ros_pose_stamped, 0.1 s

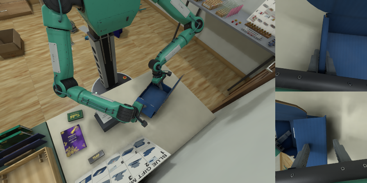R 572 -111 885, -1 63 -78, 35 -73 -59, 56. L 496 157 823, 48 17 -86, 23 -97 -6, 11. Base. Camera 749 -365 1613, -36 37 -86, 61 79 9
right_pose: {position: {x: 0.5720, y: -0.1107, z: 0.8851}, orientation: {x: -0.928, y: -0.171, z: -0.057, w: 0.327}}
right_gripper: {position: 0.0560}
left_pose: {position: {x: 0.4963, y: 0.1565, z: 0.8232}, orientation: {x: -0.959, y: -0.105, z: -0.259, w: 0.058}}
left_gripper: {position: 0.0108}
base: {forward: 0.0000, left: 0.0000, turn_left: 0.000}

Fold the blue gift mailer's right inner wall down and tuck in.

right_pose: {position: {x: 0.5627, y: -0.0799, z: 0.8840}, orientation: {x: -0.916, y: -0.170, z: -0.050, w: 0.360}}
right_gripper: {position: 0.0561}
left_pose: {position: {x: 0.4961, y: 0.1594, z: 0.8123}, orientation: {x: -0.954, y: -0.102, z: -0.273, w: 0.074}}
left_gripper: {position: 0.0083}
base: {forward: 0.0000, left: -0.0002, turn_left: 0.000}
